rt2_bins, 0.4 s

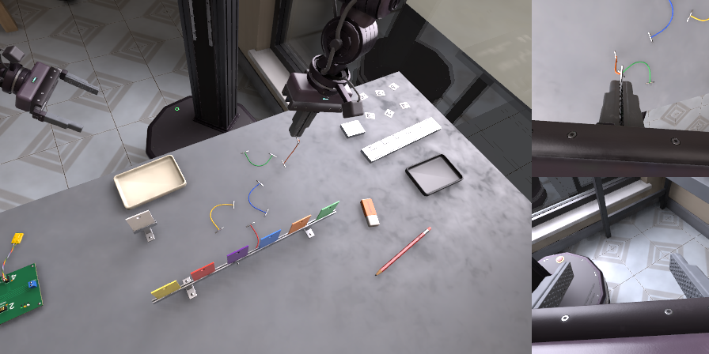R 410 -53 807, -30 80 -52, 93 36 1, 110. L 332 441 917, 16 -17 -97, 58 -78 23, 1. Camera 749 499 1410, -50 -12 -86, -38 92 9

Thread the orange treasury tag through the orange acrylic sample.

0 128 128 128 128 128 128 0 199 152 130 89 99 163 248
